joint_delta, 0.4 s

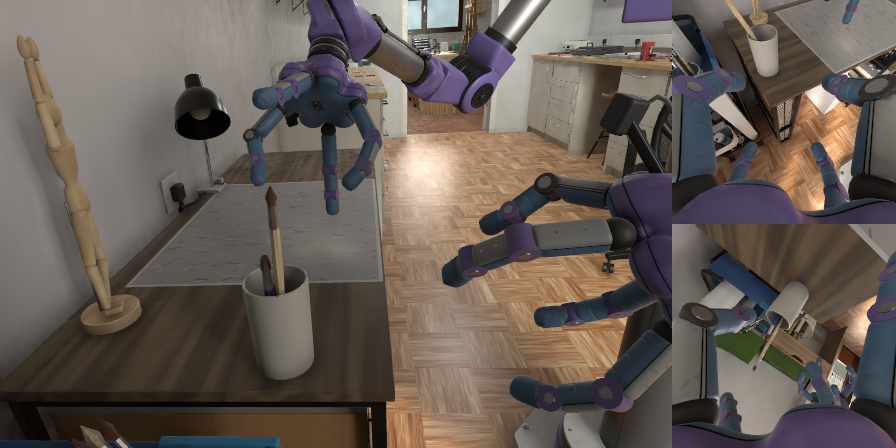R joints 17 27 97 75 -87 -92, 706 -325 202, 60 37 -71, -53 85 0, 107, tips 0 -63 179, 144 0 159, 0 64 179, -143 0 160. L joints 26 -9 74 74 -96 93, 689 -36 134, 23 -80 -56, -57 -58 59, 139, tips 0 79 179, 80 0 179, 0 -79 179, -79 0 179. Camera 1024 119 361, -59 -71 -39, -75 66 -6

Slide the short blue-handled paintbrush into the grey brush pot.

R487522511526519494501t500500500i502500499m500499500r497500497 L500499501498500501501t500500500i500500500m500500500r500500500
